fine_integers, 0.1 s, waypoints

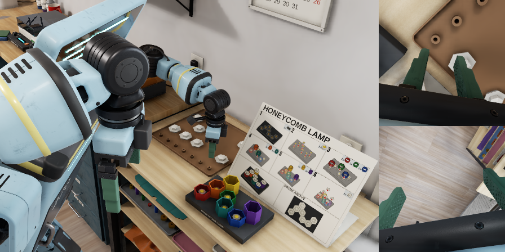R 349 -254 500, 0 0 -100, 0 100 0, 110. L 462 404 81, 0 -1 -100, 4 100 -1, 36. Base. Camera 509 -712 927, -10 83 -55, 99 15 4
34929,-25399,49988,-1,31399,38,11000,46210,40355,8058,648,31379,-168,3636,0,0,0

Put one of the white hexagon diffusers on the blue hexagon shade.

34950,-25420,49961,-1,31415,0,11000,49689,45088,6155,2220,31271,-111,3636,-22,-8,-4
